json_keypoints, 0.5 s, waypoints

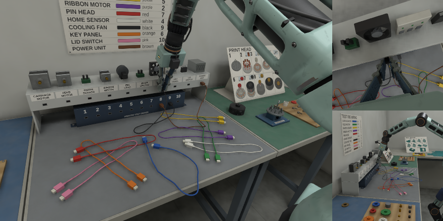R 698 -252 940, 33 -8 -94, -22 -98 0, 15. Base. Camera 86 258 1263, 66 -58 -49, -63 -77 6
{"arm": {"points": [658.9, -242.8, 1052.7, 702.1, -235.3, 939.7, 694.5, -269.1, 939.8]}, "base": [0.0, 0.0, 0.000]}

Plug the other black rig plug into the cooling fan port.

{"arm": {"points": [657.7, -242.7, 1053.2, 701.1, -228.9, 939.8, 691.0, -273.6, 939.8]}, "base": [-0.2, 0.1, 0.000]}
